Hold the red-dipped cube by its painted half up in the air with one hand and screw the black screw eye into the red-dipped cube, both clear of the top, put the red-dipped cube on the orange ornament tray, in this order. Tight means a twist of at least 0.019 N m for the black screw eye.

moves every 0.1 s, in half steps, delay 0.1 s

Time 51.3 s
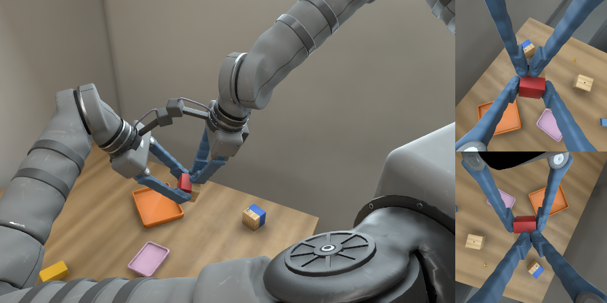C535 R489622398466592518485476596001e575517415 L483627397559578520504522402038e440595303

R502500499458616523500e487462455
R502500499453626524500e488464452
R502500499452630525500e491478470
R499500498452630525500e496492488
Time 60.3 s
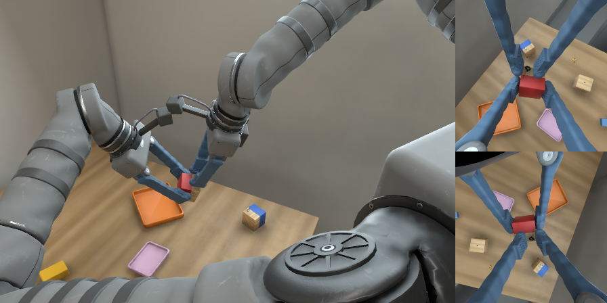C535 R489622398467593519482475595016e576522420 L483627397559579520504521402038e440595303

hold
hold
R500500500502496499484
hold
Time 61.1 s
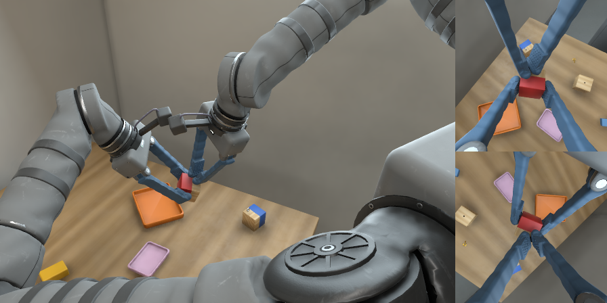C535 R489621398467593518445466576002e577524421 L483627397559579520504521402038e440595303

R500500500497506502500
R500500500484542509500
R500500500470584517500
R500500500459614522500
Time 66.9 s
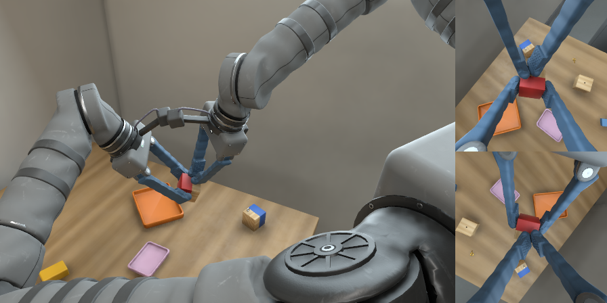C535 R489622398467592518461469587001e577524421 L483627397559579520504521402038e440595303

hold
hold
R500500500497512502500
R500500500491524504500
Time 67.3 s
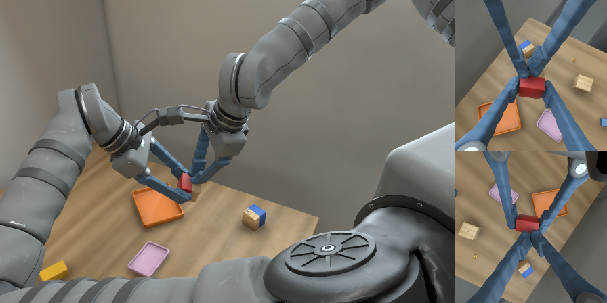C535 R489622398467593518465470589001e577523421 L483627397559579520504521402038e440595303

R500500500489532505500
R502500499487536507500
R502500499487536507500
R502500499486536508500
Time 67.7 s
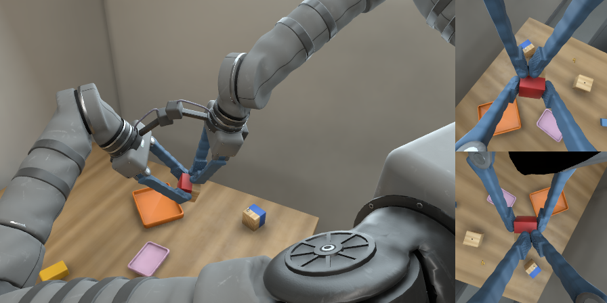C535 R489622398467592518481474595001e576522420 L483627397559579520504521402038e440595303

R503502500486536508500
R502502499486538508500e496486488
R502502499486538505500
R500500500502494499500 L500500500500500500500
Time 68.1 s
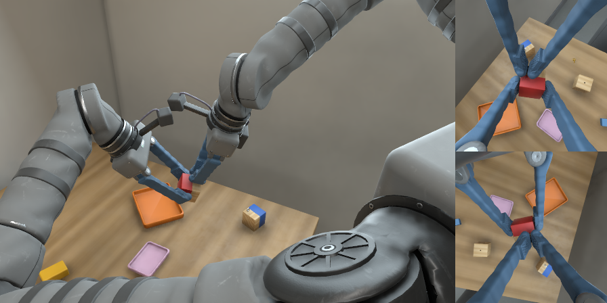C535 R489622398466592518503481598001e576521419 L483627397559579519504521402038e440595303

hold
hold
hold
hold
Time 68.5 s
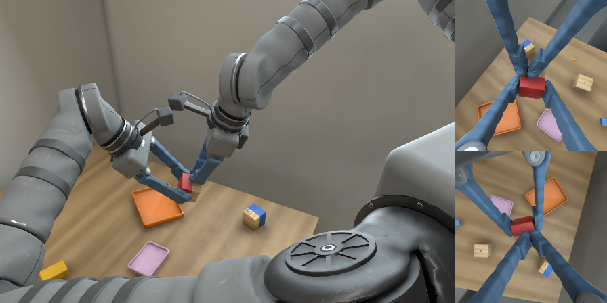C535 R489622398466592518500481598001e576521419 L483627397558579519503521402038e440595303

R500500500495512504500
R500500500491526504500
R500500500487534507500
R500500500500498500500
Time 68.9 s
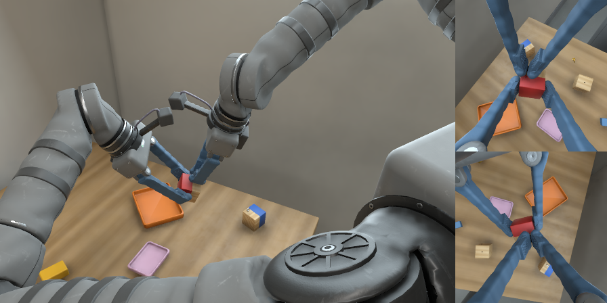C535 R489622398466592518506483598002e576520419 L483627397559579519503521402038e440595303

hold
hold
hold
hold
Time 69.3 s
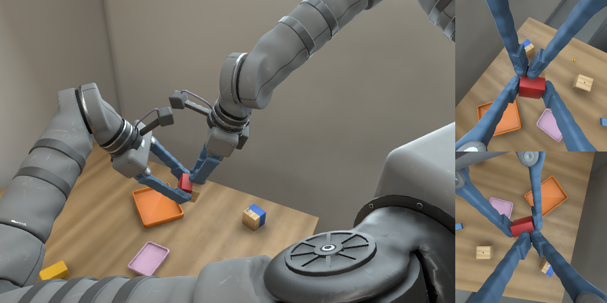C535 R489622398466592518505483598002e577521419 L483627397559579519503521402038e440595303

R500500500500502500510
hold
hold
R500500500500500500500
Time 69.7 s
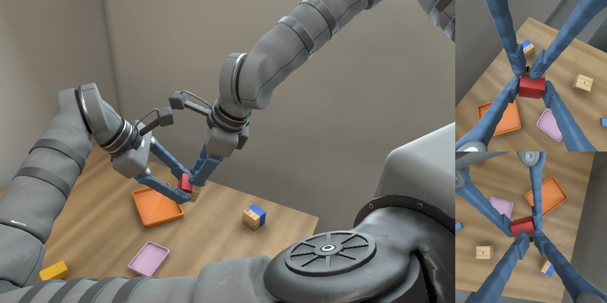C535 R489622398466592518505483598016e576521419 L483627397559579519504521402038e440595303

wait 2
R508478497
R520458493 L497502502
R544440496 L488512514498494494500
R568440505500500500540 L475524530496486488500
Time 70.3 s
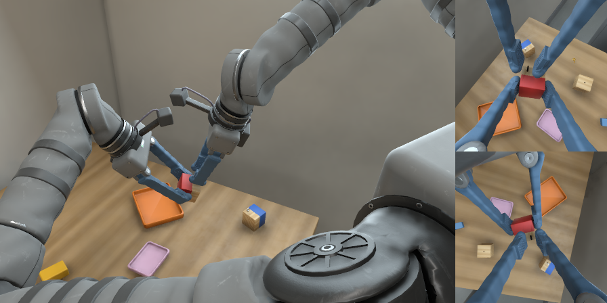C535 R490619398466592518505483598016e578519419 L483627397559579519504521402038e440595303

R592448518500500500540 L456540552495476479500
R606458527500500500540 L440552568494470475500
R604468528499500498540 L432558576492466471500
R596476527 L430562580491466470500
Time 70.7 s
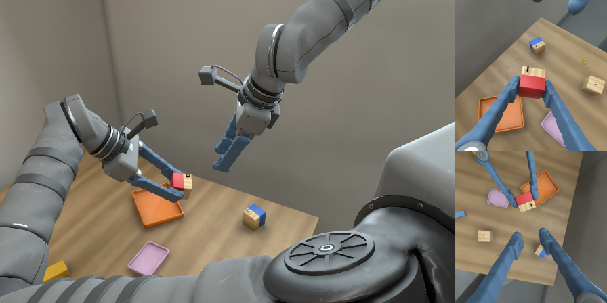C535 R503609400465592518505482598043e592511422 L477633404564573524516517403038e442598307

R576482524 L428562582489466468500
R557486518 L430564578489468468500
R534492510 L446570561492474476500
L463576541494482485500
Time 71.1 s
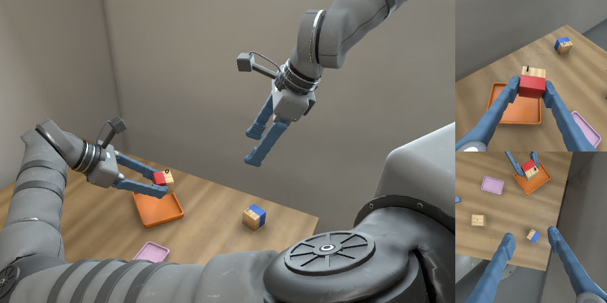C535 R518605404466592518505483598060e608508426 L464645419573560533538504408038e449602323

L481570521
L490558510499494498500
L497536502
L500518500
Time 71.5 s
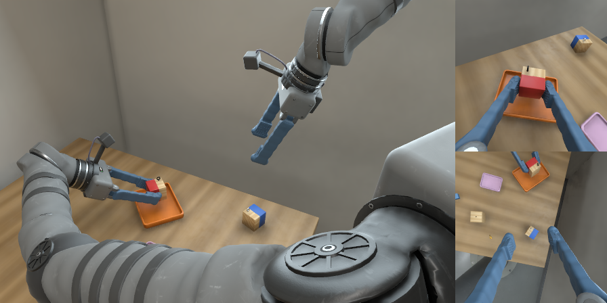C535 R520605404466592518505483598060e609508426 L460655423574557536544500410038e453603328

hold
hold
hold
L500502500
L500506500
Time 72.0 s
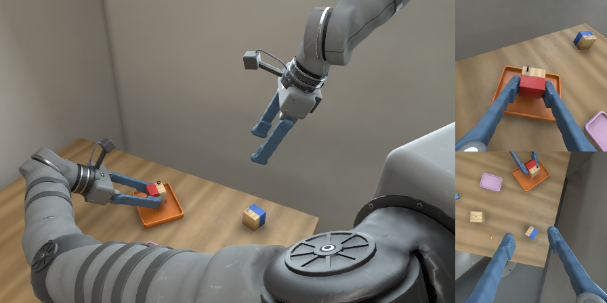C535 R520605404466592518505483598060e609508426 L460657423573557537545500410038e453604328

L500510500
L500512500
L498512501
L498514501
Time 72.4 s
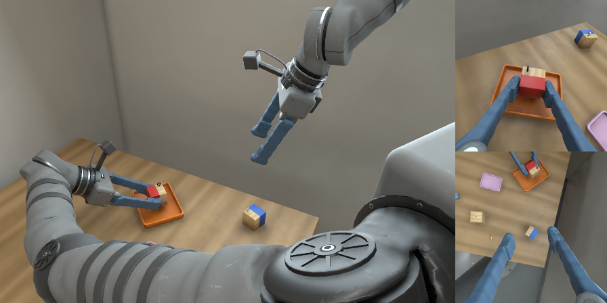C535 R520605404466592518505483598060e609508426 L460659423573557537545500410038e454604329

L500512500
L500512500
L500512500
L500514500
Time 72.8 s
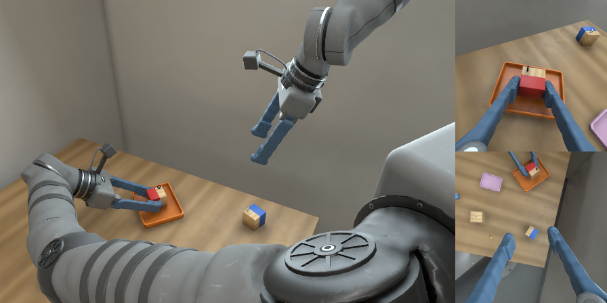C535 R520605404466592518505483598060e609508426 L460661423573557537545500410038e455605330

hold
L500500500
hold
hold
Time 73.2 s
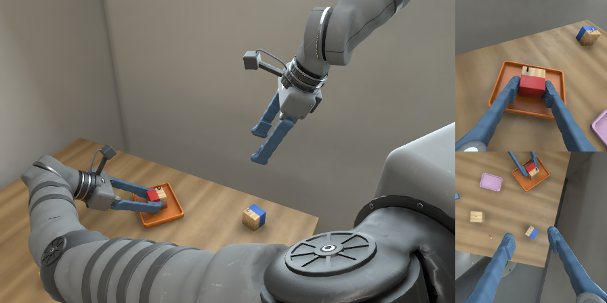C535 R520605404466592518505483598060e609508426 L460662423574557537545500410038e455605331

hold
hold
hold
L500500500500500500513
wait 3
